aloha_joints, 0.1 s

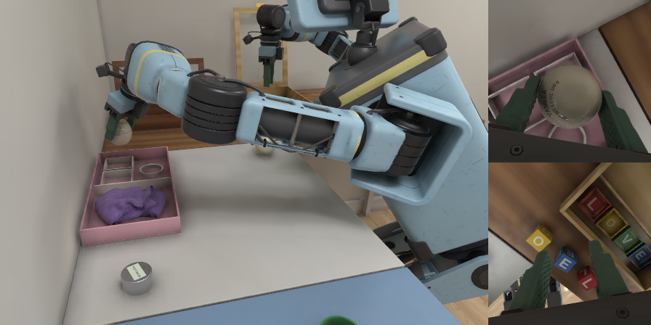R joints 151 61 -89 115 111 -105 58, 441 -299 162, 0 0 -100, -2 -100 0, 40. L joints 140 27 -96 73 -96 70 -142, 727 163 120, 49 -9 -87, -17 -99 0, 60. Torso joints 263. Base. Camera 187 914 452, 24 -87 -44, -96 -27 1
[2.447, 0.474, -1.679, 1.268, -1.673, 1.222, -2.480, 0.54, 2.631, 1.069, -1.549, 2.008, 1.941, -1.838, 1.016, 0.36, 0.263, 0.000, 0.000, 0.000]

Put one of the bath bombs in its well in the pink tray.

[2.438, 0.470, -1.682, 1.260, -1.678, 1.214, -2.481, 0.50, 2.631, 1.069, -1.549, 2.008, 1.941, -1.838, 1.016, 0.36, 0.263, 0.000, 0.000, 0.000]
